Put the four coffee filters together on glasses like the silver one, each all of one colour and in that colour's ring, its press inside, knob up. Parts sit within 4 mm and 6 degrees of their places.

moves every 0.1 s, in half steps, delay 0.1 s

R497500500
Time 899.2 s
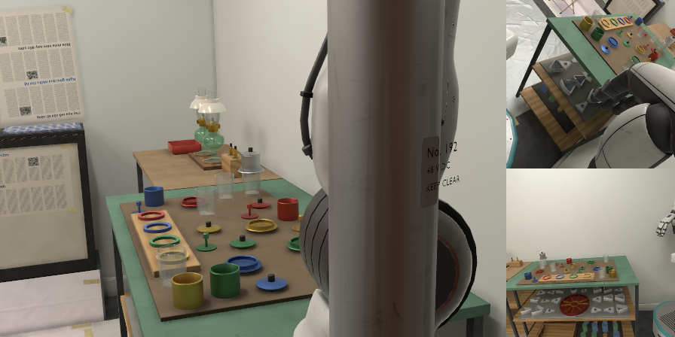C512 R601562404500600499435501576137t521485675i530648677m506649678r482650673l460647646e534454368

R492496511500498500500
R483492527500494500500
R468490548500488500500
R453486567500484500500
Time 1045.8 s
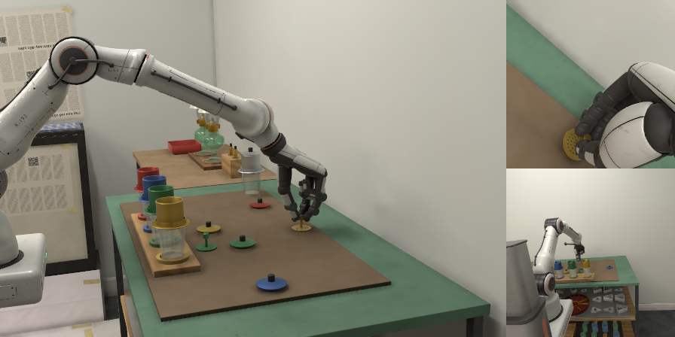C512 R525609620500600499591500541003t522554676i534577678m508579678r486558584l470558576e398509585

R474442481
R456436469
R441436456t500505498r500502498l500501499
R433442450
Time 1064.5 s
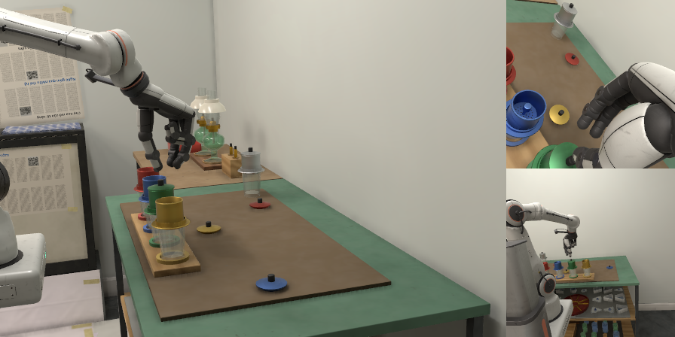C512 R449569597500600501574499568025t521543677i534589678m509589678r486557590l469556578e323488576

R547548572498518499500r500500503l501500502
R545562571500518497500r500500502l501500502
R541570566500516497500l501500502
R535578557500514497500r500500501l500500502
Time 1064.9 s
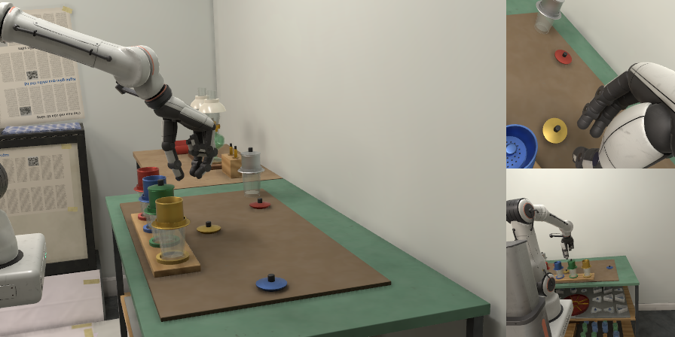C512 R459581612499600499582501558025t521543677i534589678m509589678r486557593l470556581e335487574

R533586550500512497500l500500503
R524590539500510497500
R515586528
R507570515502504497500l501500501
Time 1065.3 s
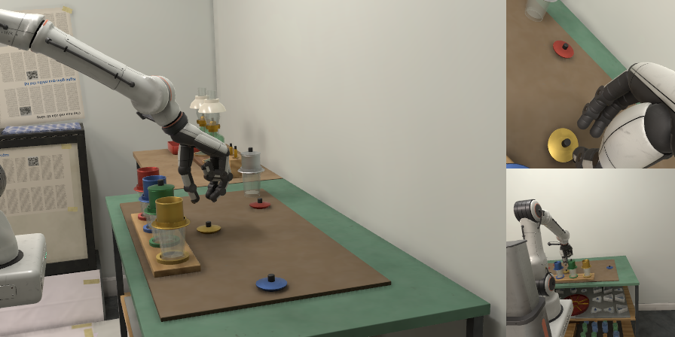C512 R466599621498600498585502552025t521543677i534589678m509589678r486557594l469556584e349487577

R501552506
R499528502
R497510500
hold
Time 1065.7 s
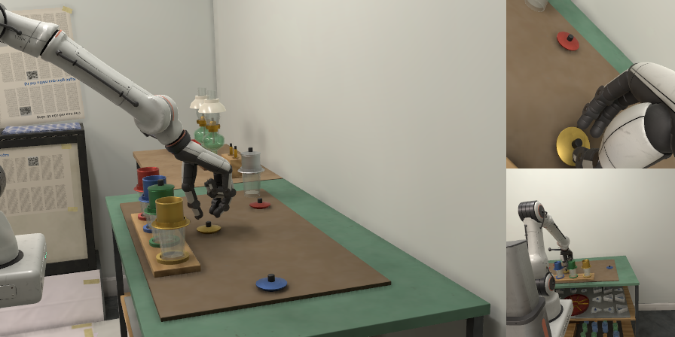C512 R466606622499600499586501551025t521543677i534589678m509589678r486557594l470556584e353488578

hold
R498520499500500497500t500503500i500497500m500497500
R498534499t500505500i500495500m500495500
R497534500t500505500i499494500m500495500
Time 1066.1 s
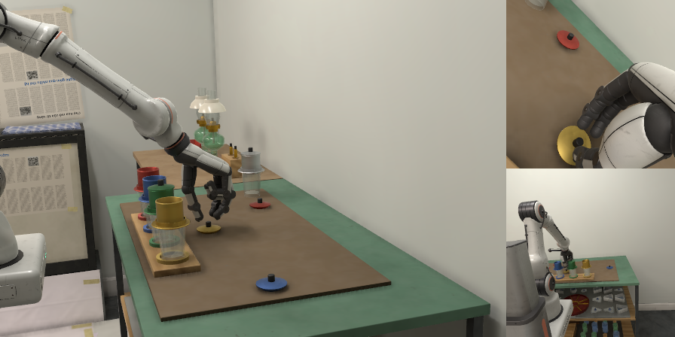C512 R466609621500600499586500551019t521546677i534586678m509586678r486557594l470556584e355488579

R497522500t500505500i499494500m500495500
R496512499t500505500i500494500m500495500
Rt500505500i500494500m500495500
R496506499t500505500i500494500m500495500
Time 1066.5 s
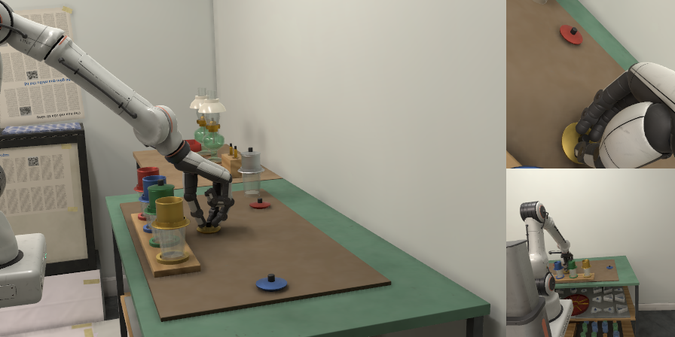C512 R466612621501600499586500551008t522551677i534580678m509581678r486557594l470556584e356488579

R497506500t500500499i500493500m500495500
Rt500502499i500497499m500499500
Rt500507498i499497498m500499499r500500498l500500499
Rt501510498m500499498r500500496l500500496
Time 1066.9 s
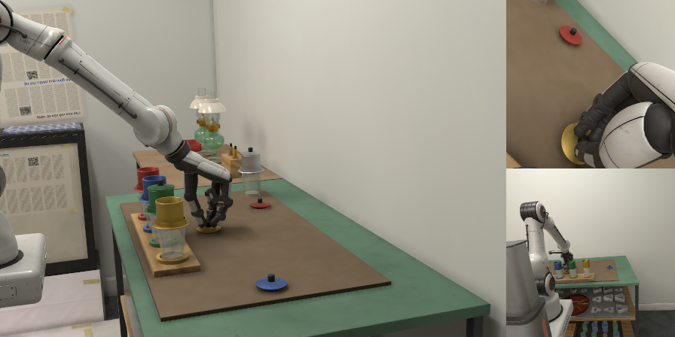C512 R466611622501600499586500551005t521551677i534577679m509577678r486557594l470556584e356488579

Rt501509498i499497499r500500496l501500496
Ri499496499m500498499r500500496l501501496
Rt501507498r500500496l501501497
R496504499r500501496l500501497
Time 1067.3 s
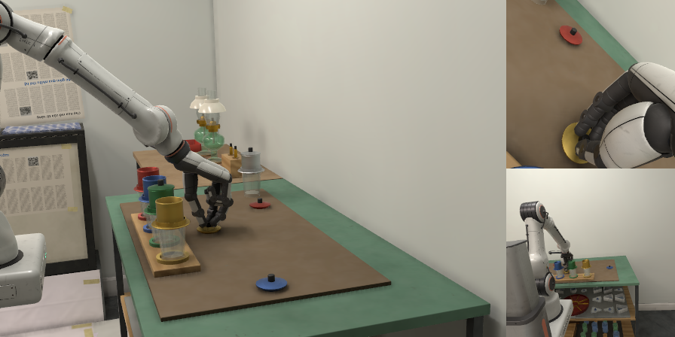C512 R466611621501600499586500551003t521553677i534577679m509577678r486557589l470557580e356488579

R496486499r500501496l500501497
R497460498
R497428493r500501497l500501497
R494410488
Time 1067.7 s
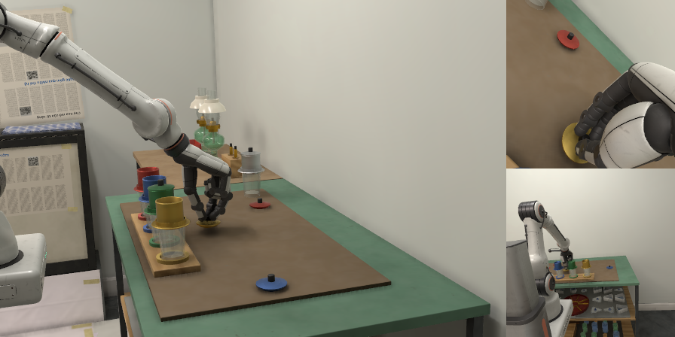C512 R466603621501600499586500551003t521554677i534577679m509577678r486558584l470558576e350487577

R492400480500502500500r499502498
R489398467
R486404451499504502500
R482414438499504502500
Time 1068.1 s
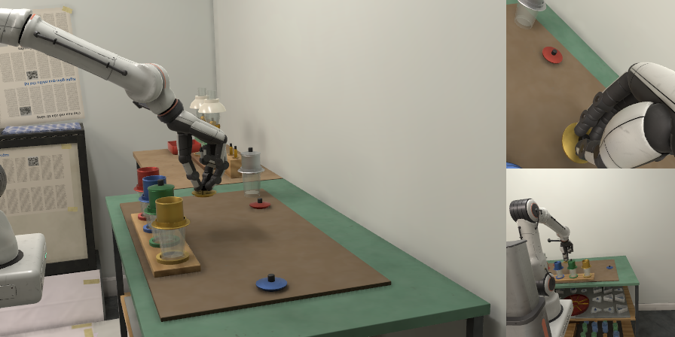C512 R464581614501600499587499549003t521554677i534577679m509577678r486559582l469559574e337487574

R480428424500504500500
R477442412500504500500
R474460405499506502500
R474474398499506502500
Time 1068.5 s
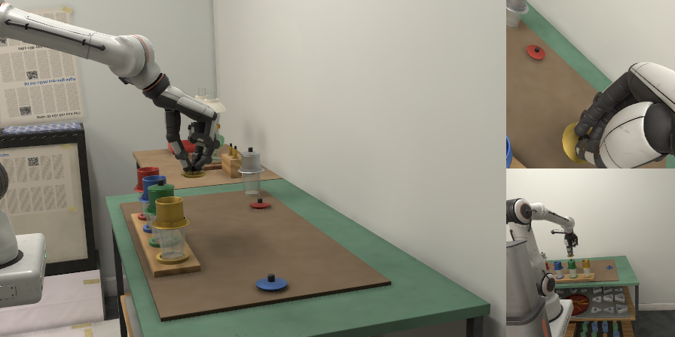C512 R459568595502600500589498546003t521554677i534577679m509577678r485559582l469559574e326488575

R471490396499506502500
R472502394499506502500
R474512398499506502500
R476522407499506502500
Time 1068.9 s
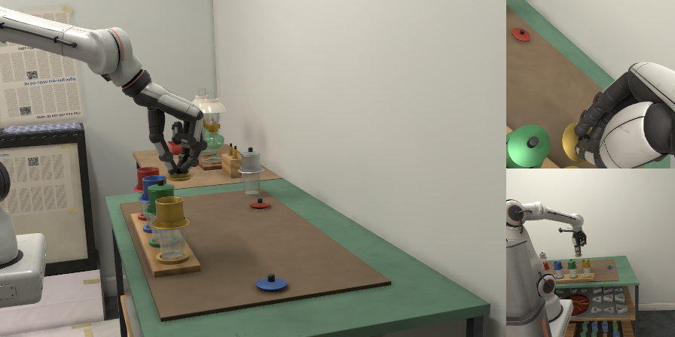C512 R454567573502600501591498542003t521554677i534577679m509577678r485559582l469559574e323488579

R480526432
R485524455
R492514480
R495506494497502500500
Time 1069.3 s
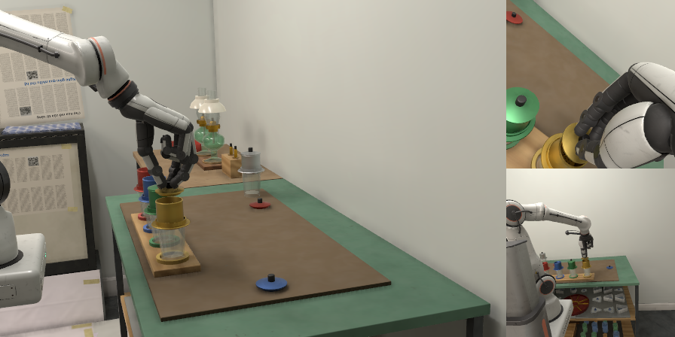C512 R451572562502600501591498540003t521554677i534577679m509577678r485559582l469559574e325488581

hold
hold
R498510499
R497516498501498498500
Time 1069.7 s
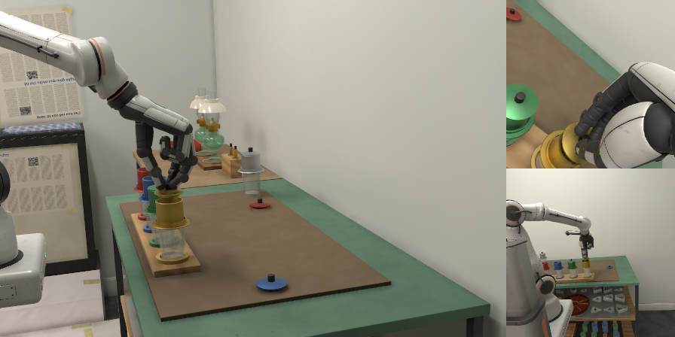C512 R451572562502600500592499539003t521554677i534577679m509577678r485559582l469559574e325488581

R496518499
R496516499501500498500
R497512500
R497508500
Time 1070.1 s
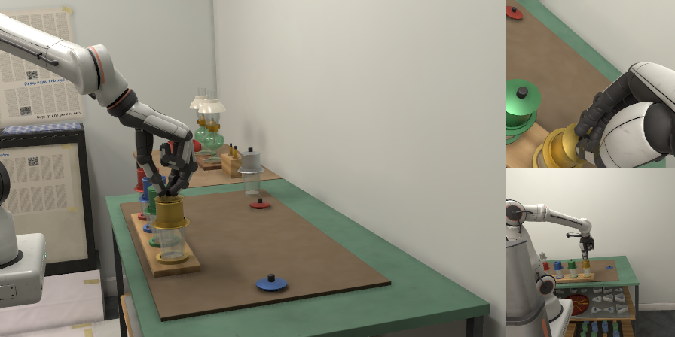C512 R451576561502600501592498540003t521554677i534577679m509577678r485559582l469559574e325488581

hold
hold
R497504500501502498500t501505498i499497498m500499499l500500501
R497504500500504500500t500499499i499503499m500504500r500499503l501499502
R496502499500504500500t500493500i501510500m500510500r500499505l501497508
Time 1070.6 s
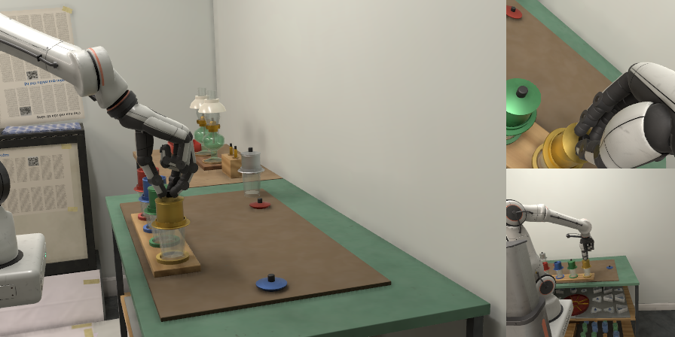C512 R451576561503600501592497540003t521554676i534577678m509577678r485559582l469559574e326488581

R497498500500504500500t500490501i501512501m500511501r501497506l500498505
R496482502i500509500r501497505l500499503
R497466500t500496500i499503500m500503500r500498504l501500502
R506466495500502500500r500500503
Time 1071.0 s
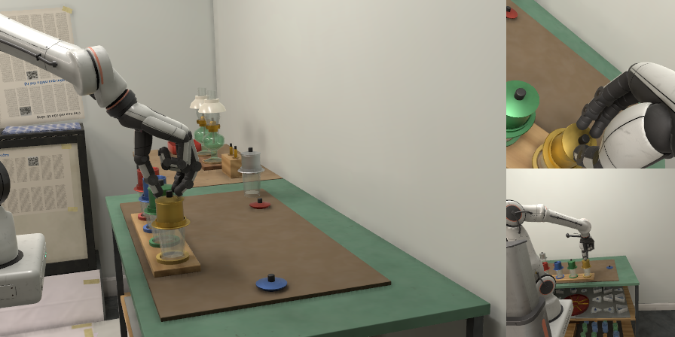C512 R451573562503600502593497537024t521544677i534589678m509589678r487556590l469556580e324488581

R519476487500506500500l500500503
R539498476499510502500r500501502
R556518466499514502500l500500502
R569538458500518500500
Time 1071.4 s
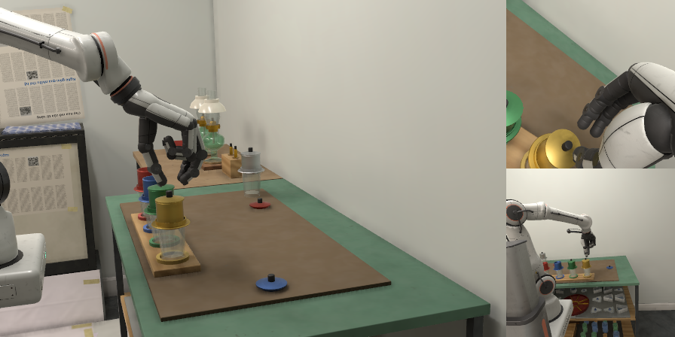C512 R458570557502600501595498531024t521544676i534589678m509589678r486556593l469556584e332487578

R574546454498520499500
R577552454498520499500r500501501
R576554456498520499500
R574558454497522498500
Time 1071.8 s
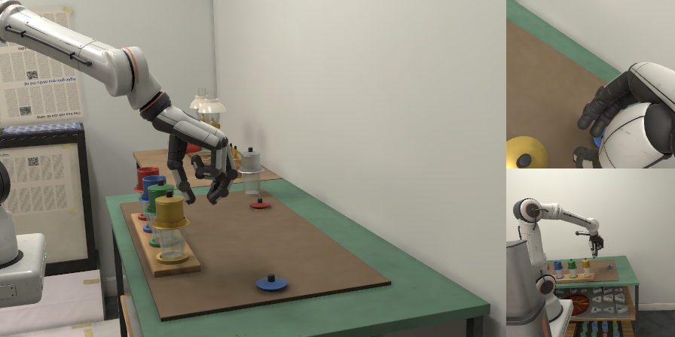C512 R472578548500600501598500519024t521544676i534589678m509589678r486557593l469556584e345487572

R573560456497520498500
R572562458497520498500
R570562457497520498500
R566560459497518498500
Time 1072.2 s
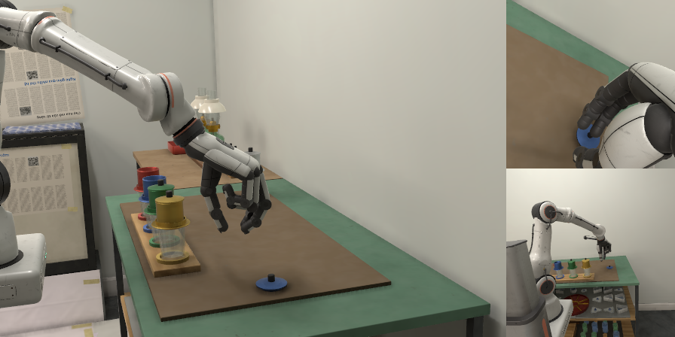C512 R491593537499600501600501502024t521544676i534589678m509589678r486557594l469556585e368492564

R559558461497516498500
R545550471497512498500
R527536482498508496500
R512518494
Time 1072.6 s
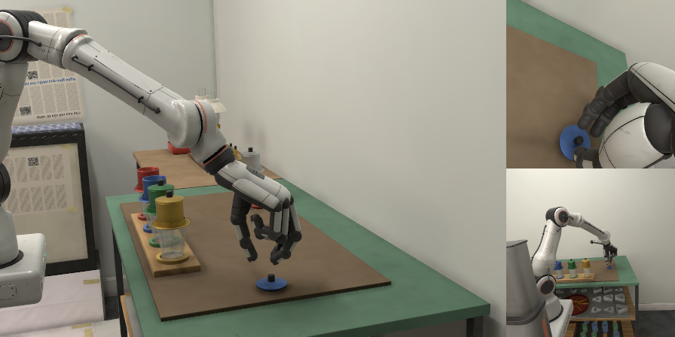C512 R503604530498600500600502492024t521544676i534589678m509589678r486557594l469556585e380498560

R501506498498502496500
hold
hold
R494518501498500499500t500502500i500496500m500498500
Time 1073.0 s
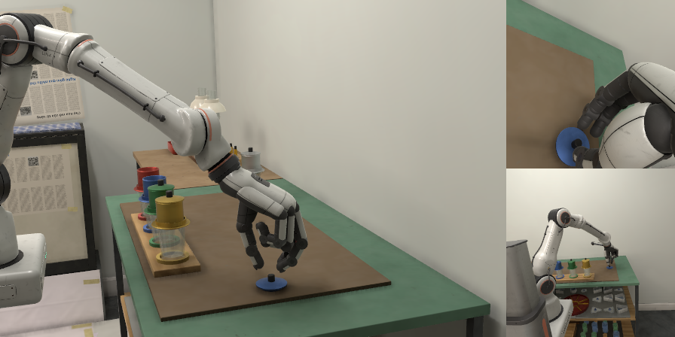C512 R504606529499600500600500491024t521544676i534589678m509589678r486557594l469556585e380498560

R494534501t500505500i500494500m500495500
R497534500i500494499
R497520500t500504500i500493499m500495500
Rt500504500i500494500m500495500
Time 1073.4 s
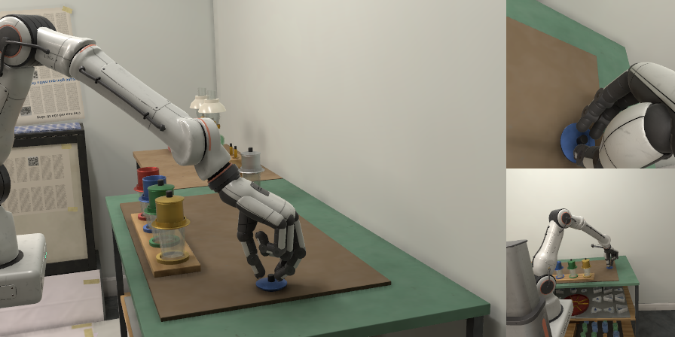C512 R504611529500600499600500490016t521548676i534584678m509585678r486557594l469556585e382499559

R496504502t500504500m500495500
Rt500504500i500495500m500495500
Rt500501500i500494500m500495500
Rt500499500i500499500m500495500
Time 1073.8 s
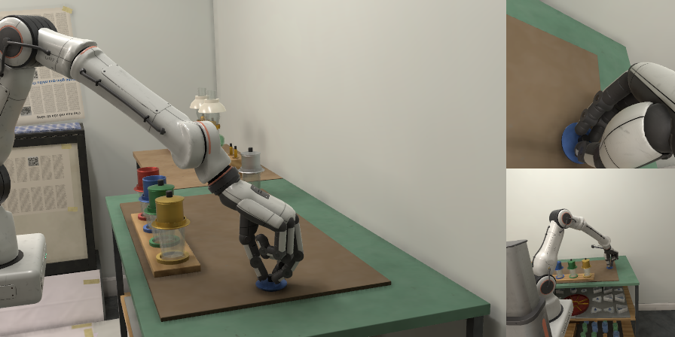C512 R504612529500600499600500490005t521551677i534578679m509578678r486557594l469556585e382499559

Rt500503499i499498499m500500499
Rt501507498i499497498m500500499r500500497l501500498
Rt501508498m500499499r500500496l501501496
R496504499i499496498r500500496
